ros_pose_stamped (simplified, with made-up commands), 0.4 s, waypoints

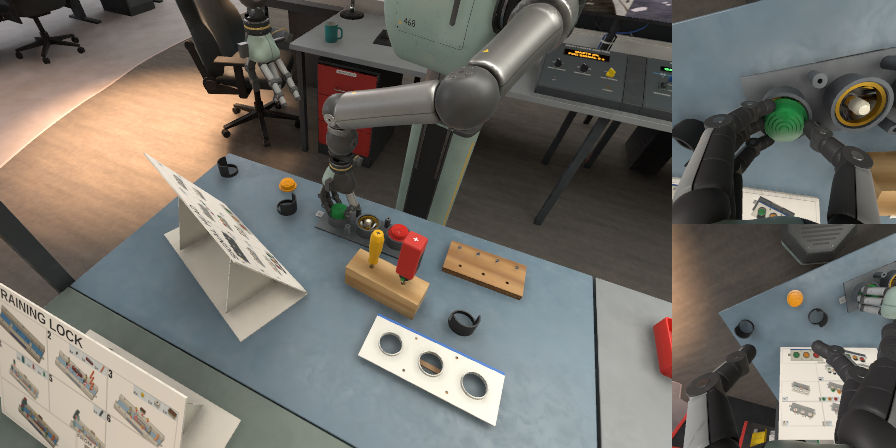R 442 -278 317, 0 0 -100, 0 100 0, 65, tips 0 -42 145, 23 102 129, 0 40 147, -23 102 129. L 432 -6 60, -1 -1 -100, -5 100 -1, 42, tips 0 31 145, 23 -18 147, 0 -29 147, -23 -17 147. Base. Camera 965 475 759, -50 -46 -73, -69 72 2
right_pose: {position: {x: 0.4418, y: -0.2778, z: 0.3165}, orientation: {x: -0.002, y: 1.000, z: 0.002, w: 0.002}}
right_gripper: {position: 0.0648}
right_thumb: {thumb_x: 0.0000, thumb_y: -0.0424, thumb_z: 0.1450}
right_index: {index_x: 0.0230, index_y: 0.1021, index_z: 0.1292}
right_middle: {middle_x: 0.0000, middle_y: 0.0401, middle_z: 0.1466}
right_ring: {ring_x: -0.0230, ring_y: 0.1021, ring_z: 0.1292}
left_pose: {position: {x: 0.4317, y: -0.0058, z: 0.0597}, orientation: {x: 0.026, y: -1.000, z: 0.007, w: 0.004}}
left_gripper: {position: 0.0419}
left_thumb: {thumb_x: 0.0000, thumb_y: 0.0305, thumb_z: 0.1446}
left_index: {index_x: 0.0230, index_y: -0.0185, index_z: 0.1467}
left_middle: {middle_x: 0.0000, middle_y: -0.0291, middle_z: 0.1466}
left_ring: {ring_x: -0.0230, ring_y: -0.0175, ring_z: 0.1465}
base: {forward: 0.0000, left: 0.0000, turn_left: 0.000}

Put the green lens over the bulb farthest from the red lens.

right_pose: {position: {x: 0.4419, y: -0.2779, z: 0.3164}, orientation: {x: -0.002, y: 1.000, z: 0.002, w: 0.002}}
right_gripper: {position: 0.0772}
right_thumb: {thumb_x: 0.0000, thumb_y: -0.0514, thumb_z: 0.1470}
right_index: {index_x: 0.0230, index_y: 0.0951, index_z: 0.1352}
right_middle: {middle_x: 0.0000, middle_y: 0.0501, middle_z: 0.1486}
right_ring: {ring_x: -0.0230, ring_y: 0.0951, ring_z: 0.1352}
left_pose: {position: {x: 0.4316, y: -0.0059, z: 0.0590}, orientation: {x: 0.026, y: -1.000, z: 0.006, w: 0.002}}
left_gripper: {position: 0.0274}
left_thumb: {thumb_x: 0.0000, thumb_y: 0.0180, thumb_z: 0.1416}
left_index: {index_x: 0.0230, index_y: -0.0110, index_z: 0.1438}
left_middle: {middle_x: 0.0000, middle_y: -0.0222, middle_z: 0.1450}
left_ring: {ring_x: -0.0230, ring_y: -0.0093, ring_z: 0.1439}
base: {forward: -0.0001, left: 0.0000, turn_left: 0.000}
